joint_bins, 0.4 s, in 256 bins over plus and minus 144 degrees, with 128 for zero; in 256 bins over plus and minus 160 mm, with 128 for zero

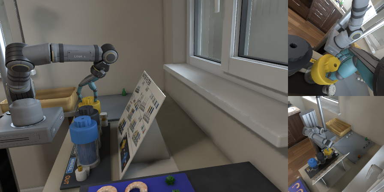R joints -108 -53 -97 91 -31 114 -142, 362 -111 178, 0 1 -100, -95 33 0, 46, tips 13 10 104, 18 69 105, 3 69 105. Torso joints 502. Base. Camera 484 -1009 449, 12 95 -29, 99 -14 -5

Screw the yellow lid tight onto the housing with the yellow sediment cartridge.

137 131 127 131 139 116 147 99 128 129 128 128 127 128 128 127 128 128 128 128 128
